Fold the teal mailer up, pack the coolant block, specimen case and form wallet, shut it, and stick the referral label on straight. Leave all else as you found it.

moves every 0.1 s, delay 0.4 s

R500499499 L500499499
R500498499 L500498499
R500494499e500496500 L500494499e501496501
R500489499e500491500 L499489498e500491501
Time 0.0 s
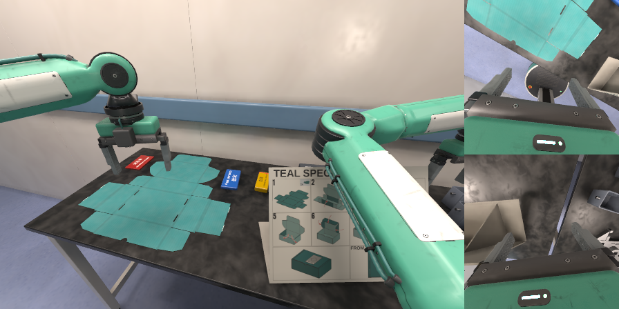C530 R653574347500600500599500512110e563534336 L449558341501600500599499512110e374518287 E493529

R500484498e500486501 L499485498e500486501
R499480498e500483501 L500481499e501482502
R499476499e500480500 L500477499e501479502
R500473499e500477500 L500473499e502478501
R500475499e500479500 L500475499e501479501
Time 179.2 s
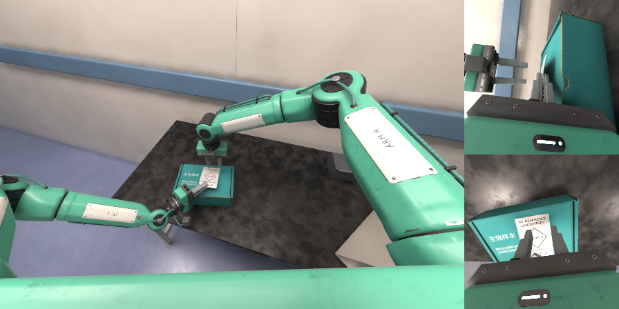C549 R484647366501600500600499494035e564550338 L478654348572513568490599491000e369586297 E499549

hold
L501497499500498500500
L501496499500497501500
L502498499
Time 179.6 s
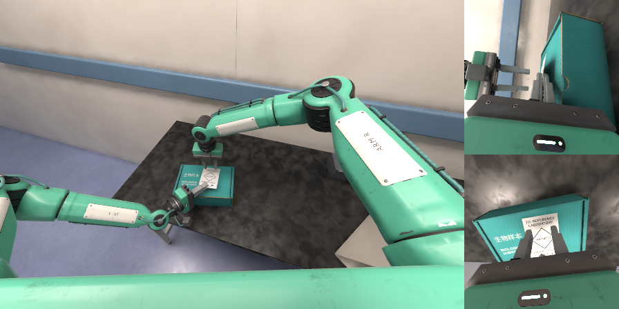C549 R481648367501600500600499494035e560553338 L478654348572514568490599491000e369586297 E499549

L502501500500499500500
hold
hold
hold
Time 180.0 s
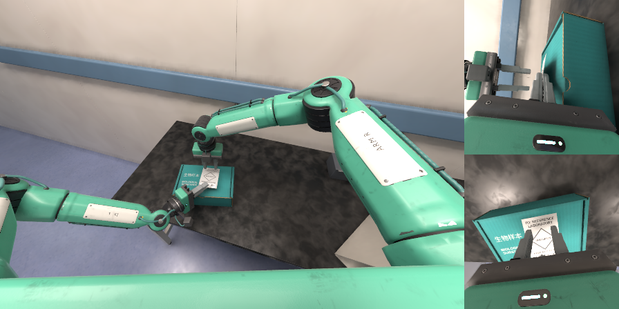C549 R481648366501600500600499494035e560553338 L478653348570514570490599490000e369586297 E499549

R501504498
R501512498
R501518499500499501500
R501519499
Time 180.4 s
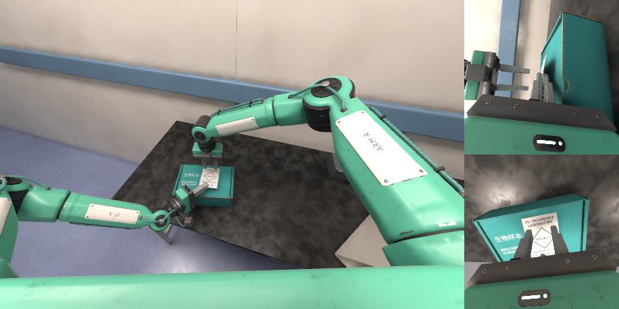C549 R481648366501600500600499494035e560553338 L478654348570514570490599490000e370587297 E499549

R501516498
R501510498
R502507500
hold
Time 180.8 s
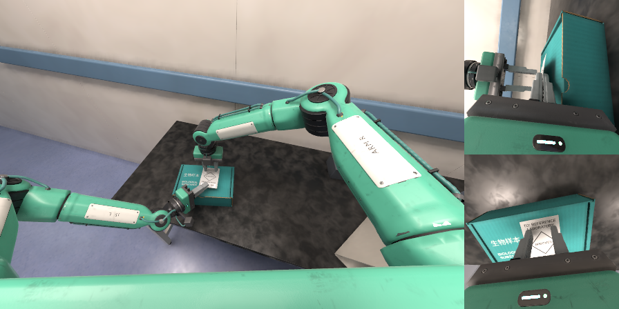C549 R481654367500600500600500495035e559556338 L478654348570514570490599490000e370587297 E499549

R502505500500500499500
hold
hold
hold
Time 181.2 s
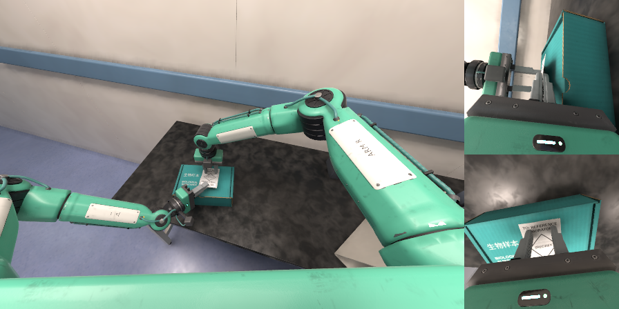C549 R480657367499600500600501495034e559559338 L478654349569514571491599490000e370587298 E499549

L501499498500500501513
R502504499 L501498498
hold
R502503499 L501498498
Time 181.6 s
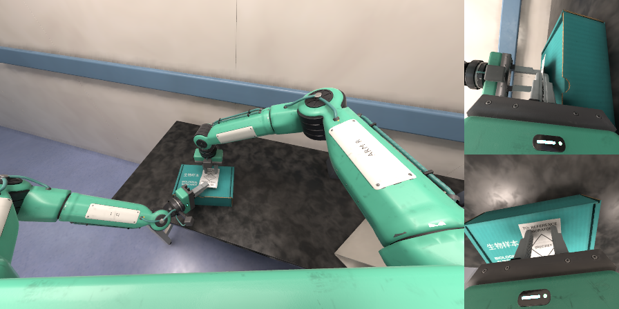C549 R481657367499600500600501495034e559559338 L478654349569514571491599490000e370587297 E499549

L500498493
L500498488
R502504499 L499499485
L499500485
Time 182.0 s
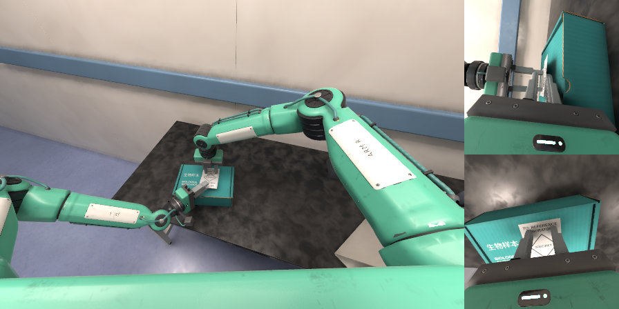C549 R481657366500600500600500495035e558559338 L478654348569514571490599490014e369587297 E499549

L500501481
L500503477e494511486
L500507479e495513486
L500512483499499500500e500512492
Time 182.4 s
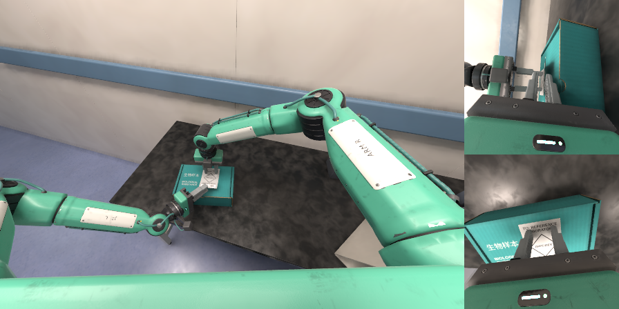C549 R481657367500600500600500495035e558559338 L478653344569514571490599490013e368587296 E499549

L502518489498498501500e506512499
L504524492497498503500e509514502
R502505500 L504524495496499503500e508511503
L504510504
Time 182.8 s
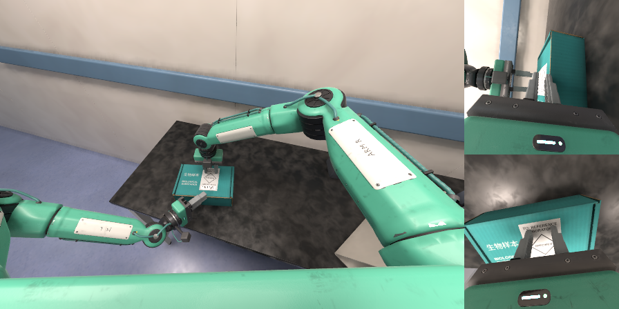C549 R481657367500600500600500495035e559559338 L477655336569514571490599490011e366591291 E499549

R502504499 L501503504
hold
hold
hold
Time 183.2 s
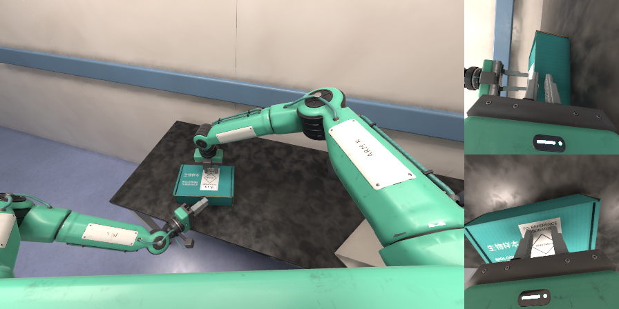C549 R481657367500600500600500495034e558559338 L478662334567516573489599488013e368596290 E499549

R501504495 L501499500
R501504489
R501504482
R501503478
R500503477
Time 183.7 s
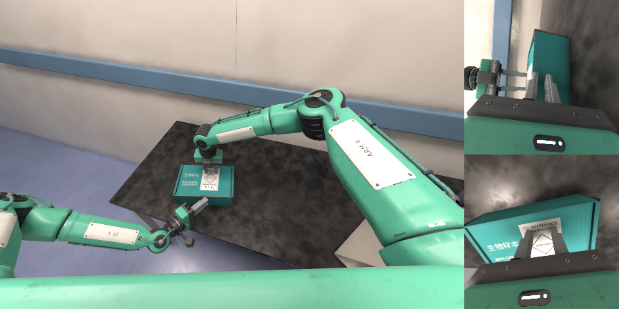C549 R481657367500600500600500495034e558559338 L478663334567517573488599487013e369596291 E499549

R500503480
R500503479
R500502479
R500502478
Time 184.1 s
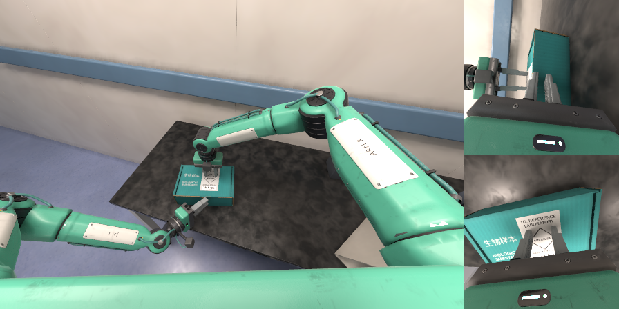C549 R481657361500600501600500495035e559558338 L478663334567517572488599488014e369596290 E499549

R500503479
R500503479
R500503480
R500503484
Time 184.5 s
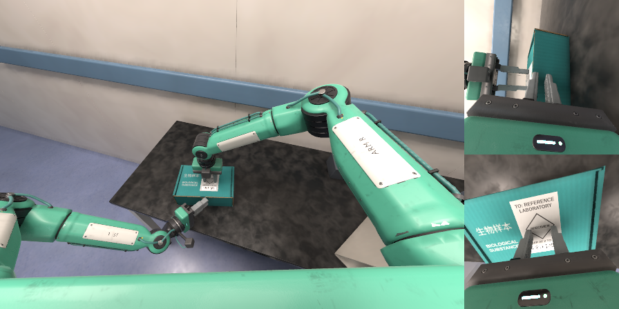C549 R480657354500600501600500495035e560557338 L478663334567517572488599487013e369596290 E499549

R500503490
hold
hold
hold
